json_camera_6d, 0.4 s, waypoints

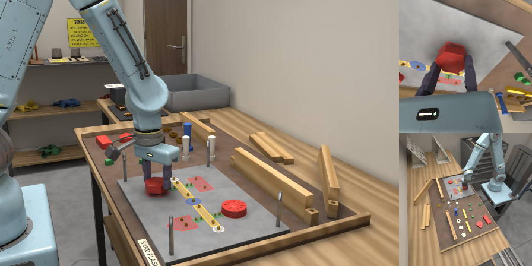R -117 103 918, -1 95 32, -81 -19 55, 48. Base. Camera 445, 1 -95 -32
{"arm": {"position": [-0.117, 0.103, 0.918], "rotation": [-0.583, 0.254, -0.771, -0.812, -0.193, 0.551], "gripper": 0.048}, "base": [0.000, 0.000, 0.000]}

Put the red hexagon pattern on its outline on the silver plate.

{"arm": {"position": [-0.117, 0.109, 0.920], "rotation": [-0.583, 0.255, -0.771, -0.812, -0.193, 0.550], "gripper": 0.040}, "base": [0.000, 0.000, 0.000]}
